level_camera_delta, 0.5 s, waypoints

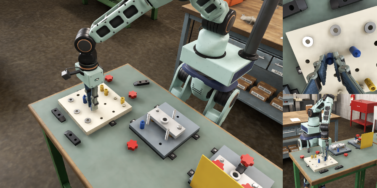R -156 627 664, 0 100 0, -67 0 75, 17. Base. Camera 1543, 4 65 76, 100 -7 0

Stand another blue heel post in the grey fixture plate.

R525447485500499501483 B500500500
